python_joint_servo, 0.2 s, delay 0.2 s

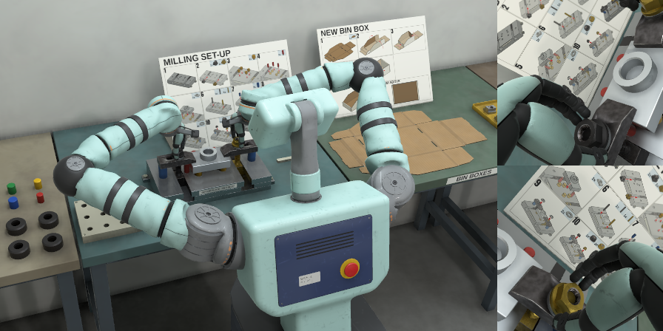R joints 140 45 -99 106 -123 88 -108, 541 0 130, 0 0 -100, 100 -8 0, 36, tips 12 14 105, 20 63 105, 5 64 105. L joints 109 83 -72 120 106 -75 63, 542 175 129, -1 0 -100, -90 43 1, 36, tips 13 -13 105, 20 -61 105, 5 -63 105. Torso joints 112. Base. Camera -824 523 1135, 74 -30 -60, -35 -94 4
right.servo_j([2.445, 0.778, -1.728, 1.859, -2.143, 1.530, -1.881])
right.gripper.move(0.036)
right.move_thumb(0.012, 0.014, 0.105)
right.move_index(0.020, 0.063, 0.105)
right.move_middle(0.005, 0.064, 0.105)
left.servo_j([1.906, 1.445, -1.254, 2.090, 1.846, -1.306, 1.104])
left.gripper.move(0.036)
left.move_thumb(0.013, -0.013, 0.105)
left.move_index(0.020, -0.061, 0.105)
left.move_middle(0.005, -0.063, 0.105)
torso.move(0.112)
base.move(0.000, 0.000, 0.000)

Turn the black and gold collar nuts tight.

right.servo_j([2.263, 0.979, -1.590, 1.890, -1.891, 1.059, -2.629])
right.gripper.move(0.024)
right.move_thumb(0.013, 0.022, 0.105)
right.move_index(0.020, 0.057, 0.105)
right.move_middle(0.005, 0.057, 0.105)
left.servo_j([2.173, 1.263, -1.509, 2.105, 1.903, -1.846, 2.268])
left.gripper.move(0.025)
left.move_thumb(0.013, -0.019, 0.105)
left.move_index(0.020, -0.056, 0.106)
left.move_middle(0.005, -0.056, 0.105)
